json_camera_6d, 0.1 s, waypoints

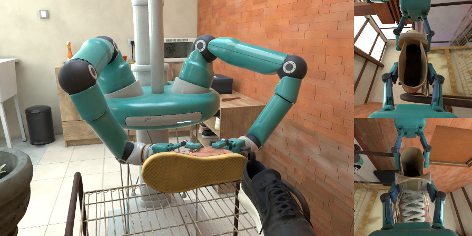R 57 120 810, 94 4 -34, -1 -99 -14, 65. L 118 118 829, -64 11 -76, 0 99 14, 61. Camera 1057, -1 -96 -28
{"right": {"position": [0.057, 0.120, 0.810], "rotation": [0.341, -0.137, 0.930, -0.009, -0.990, -0.143], "gripper": 0.065}, "left": {"position": [0.118, 0.118, 0.829], "rotation": [-0.766, -0.091, 0.636, 0.002, 0.989, 0.145], "gripper": 0.061}}

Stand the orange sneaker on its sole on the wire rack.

{"right": {"position": [0.049, 0.102, 0.806], "rotation": [0.344, -0.139, 0.929, -0.007, -0.989, -0.146], "gripper": 0.056}, "left": {"position": [0.110, 0.100, 0.825], "rotation": [-0.757, -0.084, 0.647, 0.006, 0.991, 0.137], "gripper": 0.051}}
